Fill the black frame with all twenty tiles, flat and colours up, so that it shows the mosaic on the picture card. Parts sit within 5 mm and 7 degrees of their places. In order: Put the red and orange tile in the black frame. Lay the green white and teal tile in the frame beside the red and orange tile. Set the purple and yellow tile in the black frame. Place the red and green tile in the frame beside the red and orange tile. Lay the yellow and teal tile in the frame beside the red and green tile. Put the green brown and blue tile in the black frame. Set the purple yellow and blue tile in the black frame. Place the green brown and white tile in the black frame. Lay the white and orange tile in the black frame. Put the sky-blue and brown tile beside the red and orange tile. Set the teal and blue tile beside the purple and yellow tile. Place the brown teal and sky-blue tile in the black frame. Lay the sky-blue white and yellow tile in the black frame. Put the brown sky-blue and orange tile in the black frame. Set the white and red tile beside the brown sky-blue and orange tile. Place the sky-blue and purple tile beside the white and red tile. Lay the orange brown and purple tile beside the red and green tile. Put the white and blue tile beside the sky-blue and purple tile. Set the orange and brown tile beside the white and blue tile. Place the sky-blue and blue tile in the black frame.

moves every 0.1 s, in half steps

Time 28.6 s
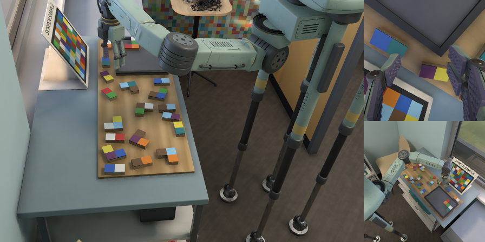C541 R456704553500600500567500426066e512649484

R474514429500538500500
R483516452498526501500
R492514475498514501500
R497508490
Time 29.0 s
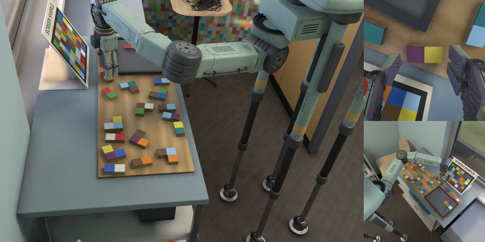C541 R453707544500600500554500416067e514652479

hold
hold
hold
R501510502
R501520502
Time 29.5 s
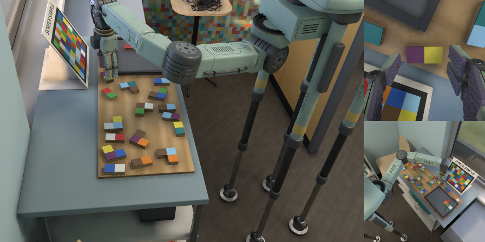C541 R453708544500600500555500416066e514652479

R500524500
R499518498
R500510500
R500504500500500500482
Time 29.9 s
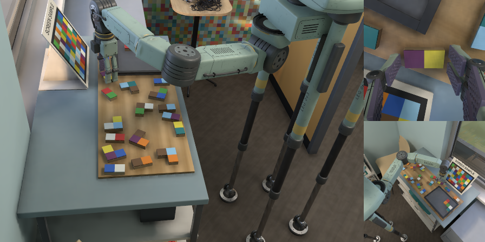C541 R452712544500600500555500416067e514654478

hold
hold
hold
hold
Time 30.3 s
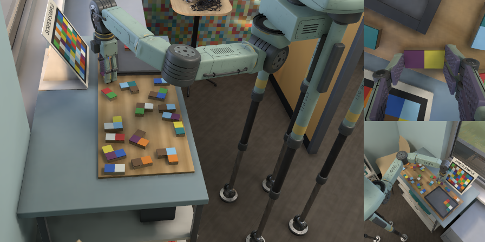C541 R452712544500600500555500416056e514654478

hold
hold
R500500500500500500490
R500496500
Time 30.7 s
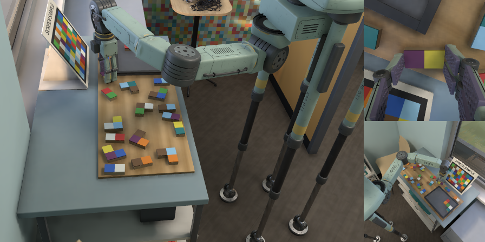C541 R452712544500600500555500416055e514654478

R500478500
R501460502500498500500
R502454508500488500500
R504460519500476500500
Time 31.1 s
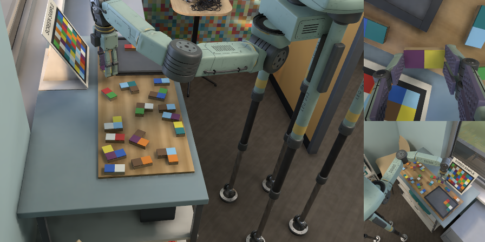C541 R453704545500600500559500419055e514651479

R507470535500456500500
R509482550500436500500
R513494560500424500500
R513498564500418500500
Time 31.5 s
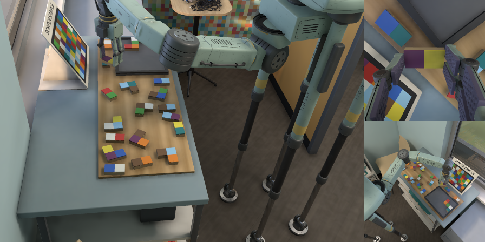C541 R455701556500600500589500454055e512646485

R514500562500418500500
R514500562502416499500
R515500563502416499500
R513500564500416500500
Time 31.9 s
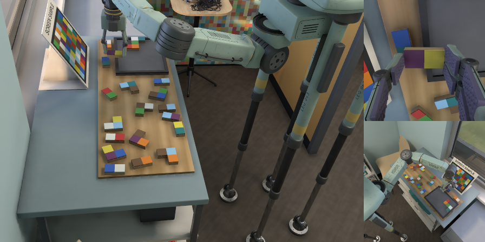C541 R458701569501600500599499511055e509643493

R513500564500416500500
R513500564500414500500e484500540
R513500564501414502500e481508542
R513500564501414502500
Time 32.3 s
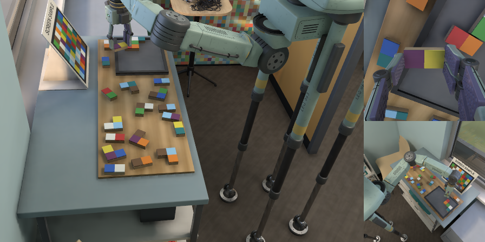C541 R461701582500600500576500564055e505642502

R514500562500416500500
R516500565500414500500e487500548
R513500564500416500500e486510546
R512502563500418500500e488506547
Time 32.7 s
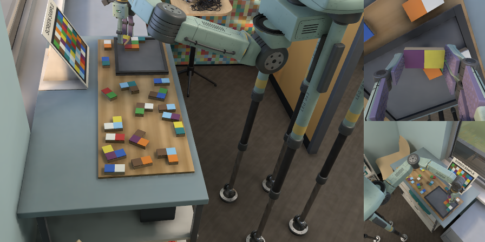C541 R464701595500600500526500596055e503641512

R512506554500428500500
R511512545501440502500
R507514531503458501500
R504512519502474499500
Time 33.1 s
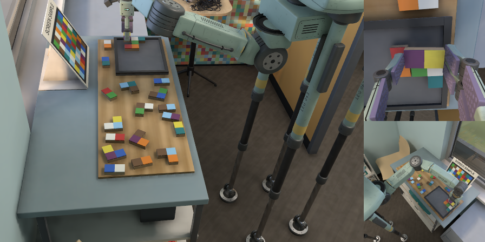C541 R465703603500600500489500599055e502641520

R502508508500488500500
hold
R500500500
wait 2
R500504500
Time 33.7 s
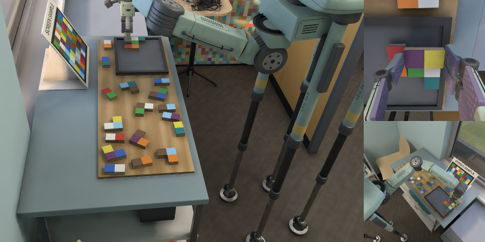C541 R466704604500600500486500599055e501641520

R500508500
R500512500
R500514500
R502514499
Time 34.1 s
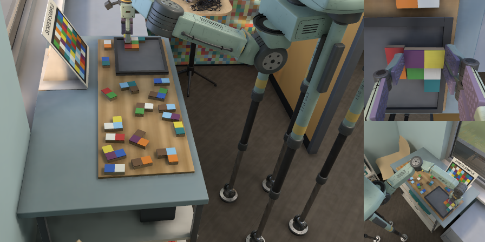C541 R466706604500600500486500599055e501642520

R503510498
R503506498
R502502499
hold
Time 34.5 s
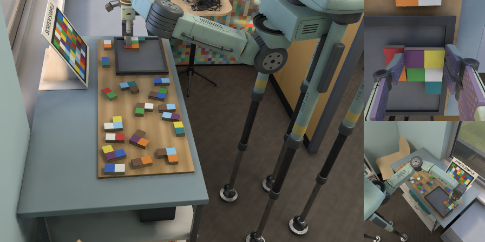C541 R466708603500600500486500599055e501642520

hold
R500500500500498500510
R500500500500498500505
hold
hold
